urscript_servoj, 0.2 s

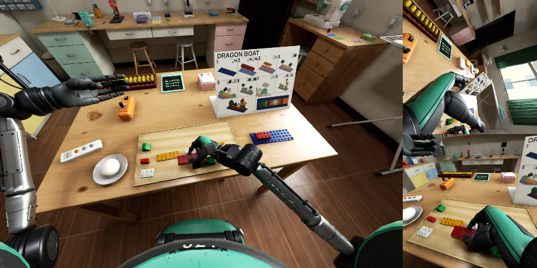R joints 8 30 -36 131 24 -58 56, 377 26 72, -7 63 -77, 99 12 1, 6, tips 16 33 124, 15 63 125, 7 44 65, -10 41 58, -22 41 52. L joints 17 27 21 107 97 -76 60, 497 240 300, 0 -99 13, -93 5 37, 96, tips 15 12 123, 21 -106 124, 4 -106 125, -13 -107 122, -28 -104 102. Torso joints 229. Base. Head -2 44. Camera 142 -3 512, 61 -2 -79, -3 -100 0
servoj([0.1312, 0.5281, -0.6215, 2.2892, 0.4126, -1.0054, 0.9756]) # right
rq_move(239) # right
set_thumb([0.016, 0.033, 0.124]) # right
set_index([0.015, 0.063, 0.125]) # right
set_middle([0.007, 0.044, 0.065]) # right
set_ring([-0.010, 0.041, 0.058]) # right
set_little([-0.022, 0.041, 0.052]) # right
servoj([0.2990, 0.4727, 0.3735, 1.8758, 1.7001, -1.3280, 1.0404]) # left
rq_move(0) # left
set_thumb([0.015, 0.012, 0.123]) # left
set_index([0.021, -0.106, 0.124]) # left
set_middle([0.004, -0.106, 0.125]) # left
set_ring([-0.013, -0.107, 0.122]) # left
set_little([-0.028, -0.104, 0.102]) # left
set_torso([0.229])
set_base([0.000, 0.000, 0.0000])
set_head([-0.0329, 0.7743])

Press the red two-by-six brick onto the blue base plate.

servoj([0.1075, 0.6742, -0.5007, 2.2854, 0.6085, -0.9191, 0.9129]) # right
rq_move(250) # right
set_thumb([0.016, 0.036, 0.123]) # right
set_index([0.015, 0.060, 0.124]) # right
set_middle([0.007, 0.044, 0.066]) # right
set_ring([-0.011, 0.042, 0.058]) # right
set_little([-0.022, 0.041, 0.053]) # right
